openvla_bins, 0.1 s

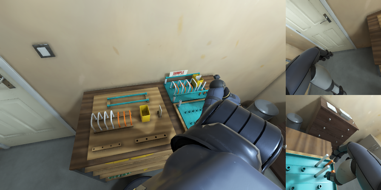R 534 70 741, 20 64 74, 96 4 -28, 34, tips 15 23 125, 24 72 126, 6 72 125, -10 40 66, -21 39 59. L -464 240 227, 0 66 75, 66 56 -50, 96, tips 15 12 123, 21 -106 124, 4 -106 125, -13 -107 122, -28 -104 102. Base. Head -41 49. Camera 759, 0 -66 -75

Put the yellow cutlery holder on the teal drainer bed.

119 122 134 129 118 115 183 128 126 128 128 130 128 128 130 128 128 128 128 128 128 128 128 128 128 128 128 128 255 128 128 128 128 128 128 128 128 128 128 128 128 128 128 128 128 128 128 128 128
